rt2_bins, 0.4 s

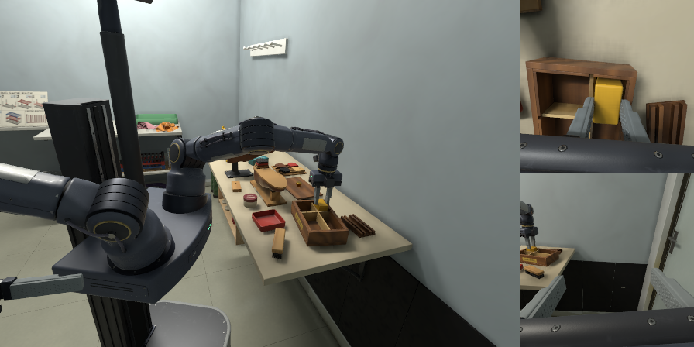R 175 -481 1091, 91 42 -7, 42 -89 16, 110. L 569 238 895, 0 1 -100, 96 27 0, 33. Base. Camera 418 -653 1358, -10 92 -38, 99 12 5

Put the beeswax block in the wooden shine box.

0 128 128 128 128 128 128 0 128 128 125 129 129 128 144 128 128 128
